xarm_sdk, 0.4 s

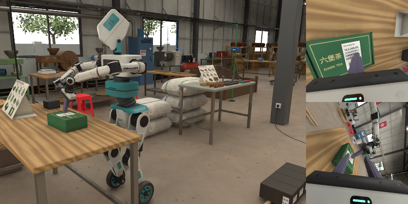R 425 -230 206, 25 96 -15, 50 0 87, 60. L 542 -35 108, 4 -42 -91, -1 -91 42, 0. Base. Camera 1410 1633 556, -72 -67 -21, -68 73 0
right.set_servo_cartesian([425.1, -230.2, 206.5, 99.6, -28.5, 160.6])
right.set_gripper_position(401)
left.set_servo_cartesian([542.0, -35.2, 108.5, 155.1, -2.1, 0.3])
left.set_gripper_position(0)
base.move(0.0, 0.0, 0.0)

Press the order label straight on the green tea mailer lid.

right.set_servo_cartesian([425.1, -230.2, 205.5, 99.6, -28.6, 160.5])
left.set_servo_cartesian([536.1, -35.5, 95.5, 155.0, -2.0, 0.3])
